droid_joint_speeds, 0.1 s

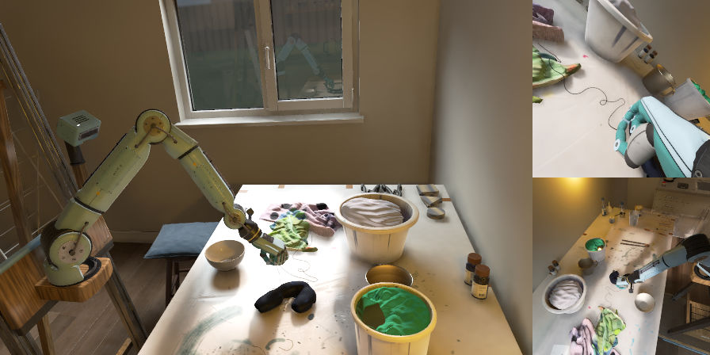R joints -49 45 -26 114 11 -10 21, 790 201 53, 4 -1 -100, 100 6 4, 0, tips 18 40 106, 19 50 108, 7 45 63, -11 43 56, -22 42 51. Torso joints 609. Camera 1064 -928 868, -22 90 -38, 97 20 -9

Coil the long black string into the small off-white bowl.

[0.03, -0.33, -0.05, -0.16, 0.16, 0.83, 0.15, 0.99, 0.000, 0.000, 0.000, 0.000, 0.000, 0.000, 0.000, 0.000, 0.000, 0.000, 0.000, 0.000, 0.000, 0.000, 0.000, 0.000]
